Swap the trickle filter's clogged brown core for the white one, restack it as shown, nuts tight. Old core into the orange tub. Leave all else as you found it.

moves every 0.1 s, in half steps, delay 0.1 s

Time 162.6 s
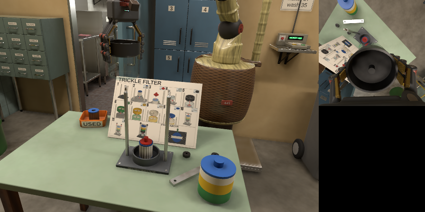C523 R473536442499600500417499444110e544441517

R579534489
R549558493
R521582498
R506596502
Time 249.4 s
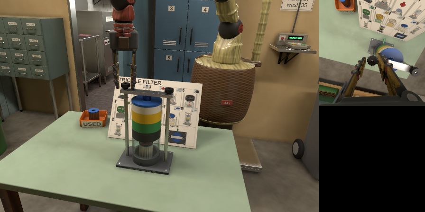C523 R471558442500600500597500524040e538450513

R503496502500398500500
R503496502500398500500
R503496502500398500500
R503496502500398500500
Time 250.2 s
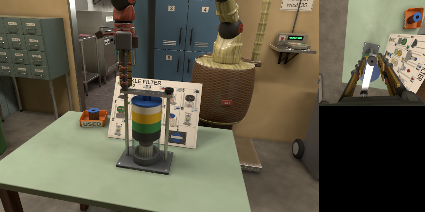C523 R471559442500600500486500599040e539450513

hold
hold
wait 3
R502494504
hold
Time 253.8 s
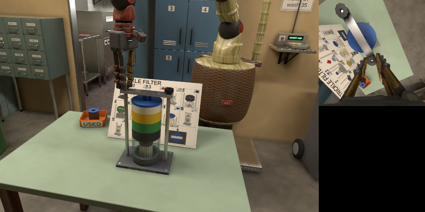C523 R471559442500600499431499427029e539449514

R502496504502608501500
R502496504502608501500
R502496504500608500500
R502496504500594500500
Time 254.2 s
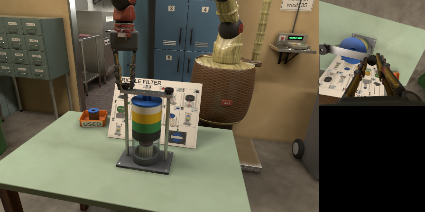C523 R471559442500600500400500501029e539449514

R502496504500574500500
R502496504500542500500
hold
hold
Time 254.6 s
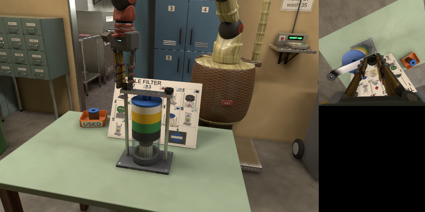C523 R471559442500600500415500553029e539449513

R502496504500500500500
hold
R502496504500500500511
hold
R502496504500502500500
hold
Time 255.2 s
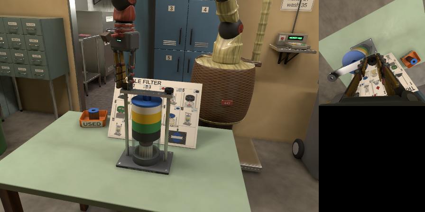C523 R471559442500600500416500554029e539449513

R503496502500496500500
R504496501500472500500
R504496501500444500500
R503496502500420500500
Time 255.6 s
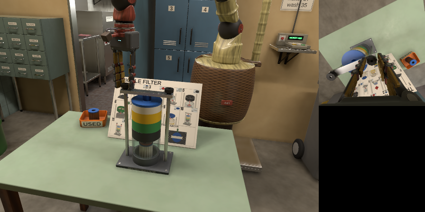C523 R471559442500600500412500548040e539450513

R502496504500404500500
R502496504500398500500
R502496504500398500500
R502496504500398500500
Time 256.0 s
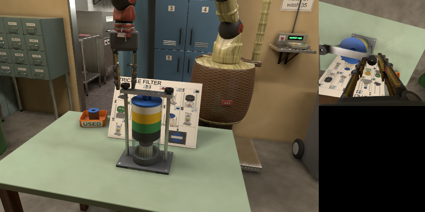C523 R471559443500600500402500482040e539450513

R500496503500398500500
R502496501500398500500
R503496502500398500500
R503496502500398500500
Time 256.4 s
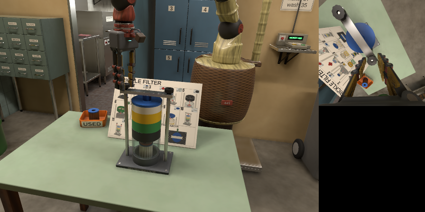C523 R471559443500600500442500418040e539450513

R502496504500398500500
R500496503500398500500
R500496503500398500500
R502496501500398500500
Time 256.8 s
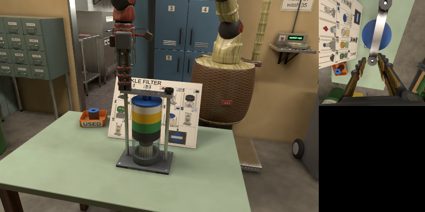C523 R471559443500600500516500401040e538450514

R502496501500398500500
R502494501500398500500
R503494502500398500500
R503496502500398500500
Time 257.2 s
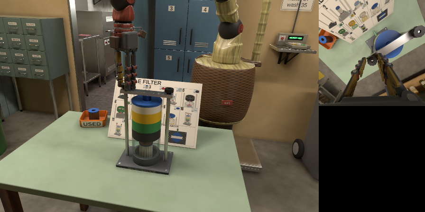C523 R471559442500600500580500441040e538450513

R503496502500398500500
R502496501500398500500
R502496501499398502500
R503498502500398500500
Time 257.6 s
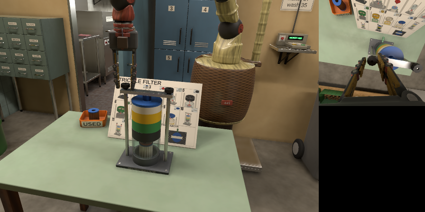C523 R471558442500600500599500514040e538450513

R503496502500396500500
R503496500500396500500
R503496502500398500500
R503496502500398500500
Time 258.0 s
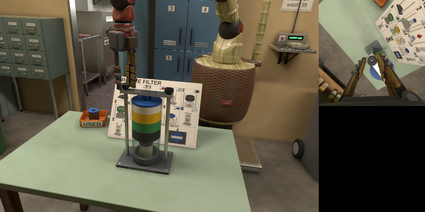C523 R471559442500600500560500580040e538450513

R503496502500400500500
R503496502500414500500
R503496502500432500500
R503496502498460499500
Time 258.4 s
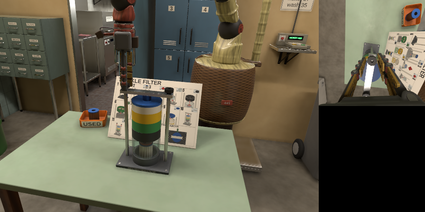C523 R471559442500600501492499600040e538450513

hold
hold
hold
R503494502500502500480
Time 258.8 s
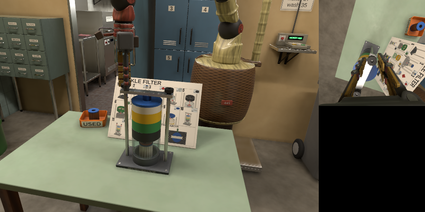C523 R471559442500600500475500597040e538450513

hold
R500496503499502502500
R500496503499508502500
R502494504500532500500
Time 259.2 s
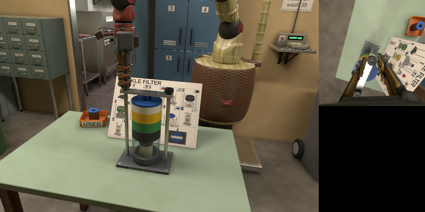C523 R471559442500600500477500597035e538450513

R503494502500560500500
R502494504500584500500
R502494504500602500500
R502494504500608500500
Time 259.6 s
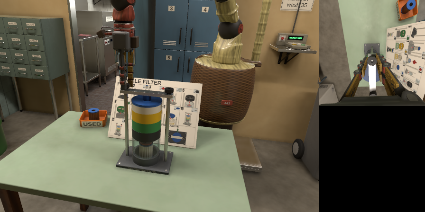C523 R471559442500600500526500596029e538450513

R502494504500610500500
R502494504502610501500
R502494504502610501500
R502494504500608500500
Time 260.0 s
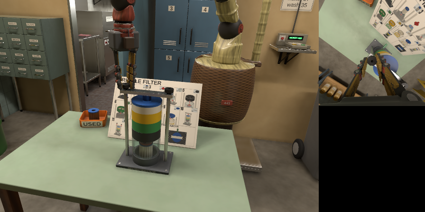C523 R471559442500600500589500545029e538450513

R502494504500608500500
R502494504500610500500
R502494504499610502500
R502494504502610501500
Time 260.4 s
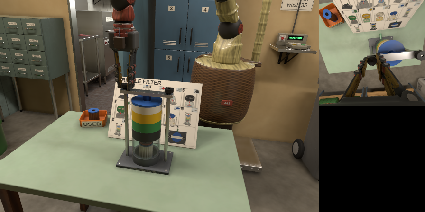C523 R471559442500600500594500465029e538450513

R502494504502610501500
R502494504500610503500
R502494504500610503500
R502494504500608503500
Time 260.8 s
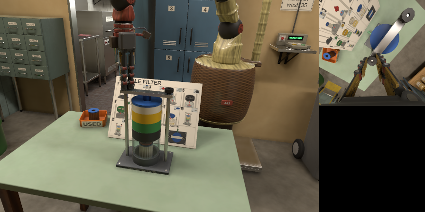C523 R471559443500600500537500407029e538450513

R502494504502608501500
R503494502502610501500
R503494502502610501500
R503494502502610501500
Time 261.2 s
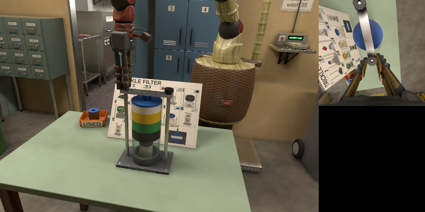C523 R471559443500600500457500410029e538450514

R503494502502610501500
R503494502502610501500
R503494502502608501500
R503494502500608500500
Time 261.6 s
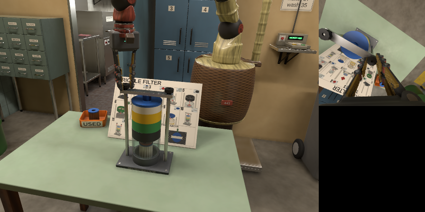C523 R471559442500600500404500471029e539450513

R503494502500608500500
R502494504500594500500
R502494504500574500500
R502494504500542500500
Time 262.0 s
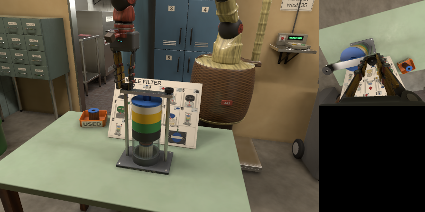C523 R471559442500600500410500543029e539450513

R502494504500514500500
hold
hold
R502494504500502500511
hold
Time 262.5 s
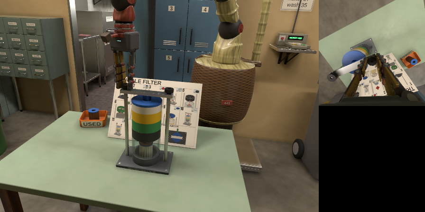C523 R471559442500600500416500554029e539450513

hold
R503496502500496500500
R504498501500474500500
R504498501500444500500
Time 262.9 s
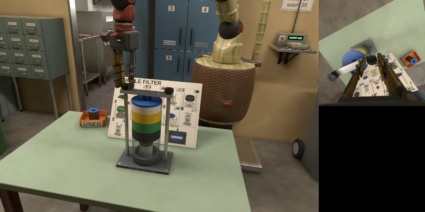C523 R471558443500600500416500554040e539450513

R503496502500420500500
R502496504500406500500
R502496504500400500500
R502496504500398500500
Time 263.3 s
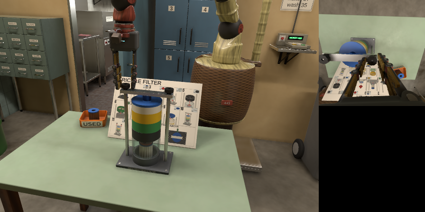C523 R471559442500600500400500502040e539450513

R502496504500396500500
R500496503500396500500
R502496501500398500500
R503496502500398500500
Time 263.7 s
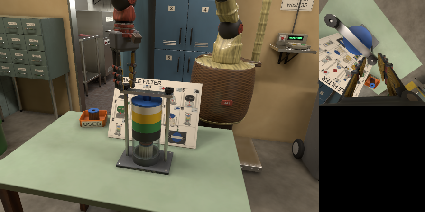C523 R471559443500600500428500431040e539450513

R502496504500398500500
R502496504500398500500
R500496503500398500500
R502496501500398500500
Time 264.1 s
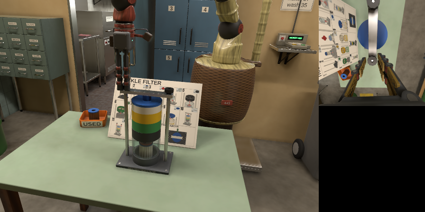C523 R471559443500600500497500400040e539450513

R502496501500398500500
R502496501500398500500
R502496501500398500500
R503496502500398500500
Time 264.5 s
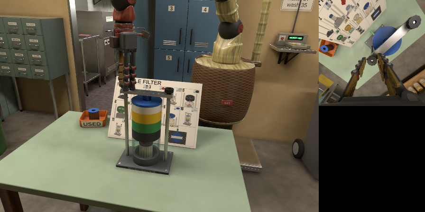C523 R471559442500600500568500426040e538450513

R503496502500398500500
R503496502500398500500
R502496501500398500500
R502496501500398500500
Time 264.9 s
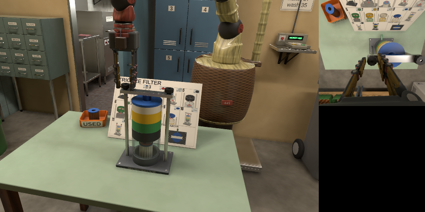C523 R471559442500600500600500495040e538450513

R503496502500398500500
R503496502500398500500
R503494502500398500500
R503494502500398500500
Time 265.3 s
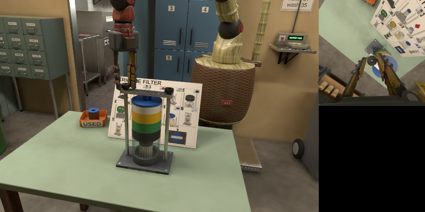C523 R471559442500600500575500566040e538450513

R503496502500398500500
R503496502500400500500
R503496502500412500500
R503496502500430500500
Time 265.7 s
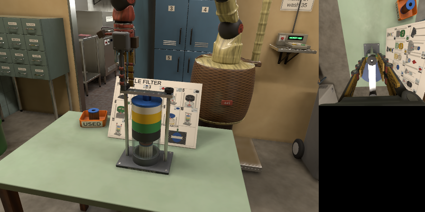C523 R471559442500600500508500600040e538450513

R503496502499460502500
hold
hold
R502496501500502500480
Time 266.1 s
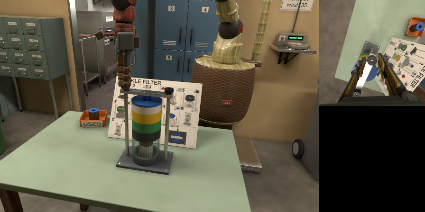C523 R471559442499600500474500597040e539450513

R502496501500504500500
hold
R502496504500506500500
R502496504500530500500
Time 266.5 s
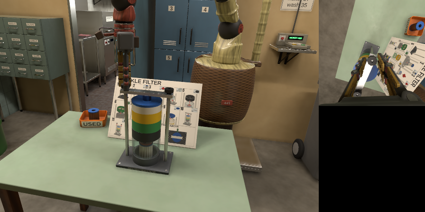C523 R471559442499600500476500597038e539450513

R500496503500560500500
R500496503500586500500
R500496503499602502500
R500496503499608502500
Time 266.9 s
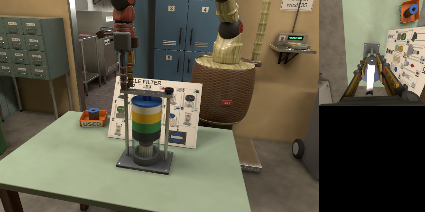C523 R471559442500600500517500599029e538450513

R500496503500610500500
R502496504499610502500
R502496504499610502500
R502496504499610502500
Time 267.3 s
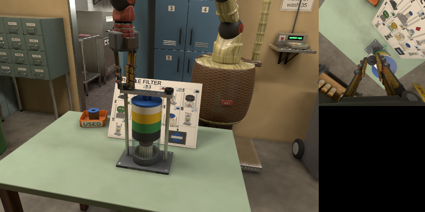C523 R471559442500600500584500555029e538450513

R502496504499608502500
R502496504499608502500
R502496504499610502500
R502496504500610503500
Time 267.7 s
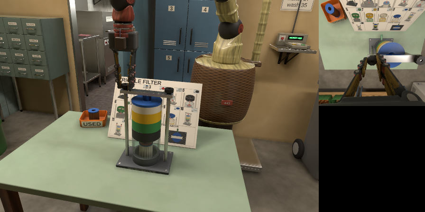C523 R471559442500600500597500475029e538450513

R504496505500610503500
R504496505500610503500
R504496505502610501500
R505496503502608501500
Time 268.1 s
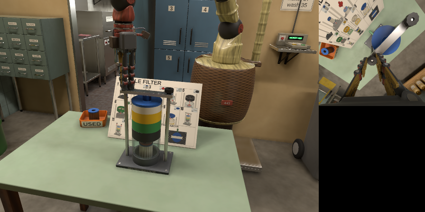C523 R471559442500600499547499412029e538450514

R505496503502608501500
R503496502502610501500
R503496502502610501500
R503496502502610501500
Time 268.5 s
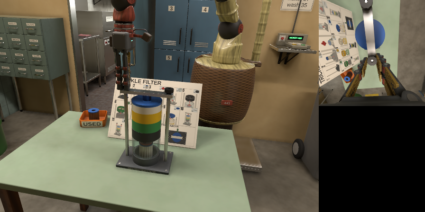C523 R471559443500600499467499406029e539450514

R503496502500610500500
R503496502500610500500
R503496502500608500500
R503496502500608500500
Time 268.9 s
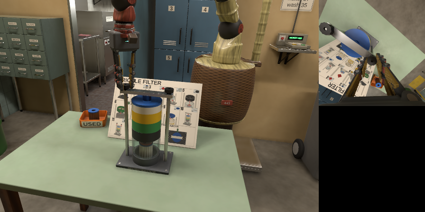C523 R471559442500600500408500461029e539450513

R503496502500608500500
R503496502500594500500
R503496502500574500500
R503496502500542500500
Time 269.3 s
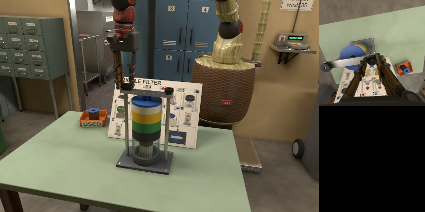C523 R471559442500600500407500537029e539450513

R503496502500514500500
hold
hold
R503496502500502500511
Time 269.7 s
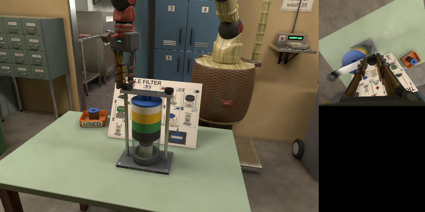C523 R471559442500600500416500554029e539450513

hold
R503496502500502500500
R503496502500498500500
R502496504500472500500
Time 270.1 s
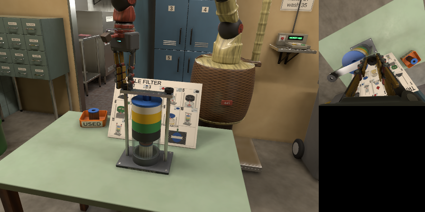C523 R471559442500600500416500555030e539450513

R502496504500440500500
R502496504500414500500
R503496502500398500500
R502496501500392500500
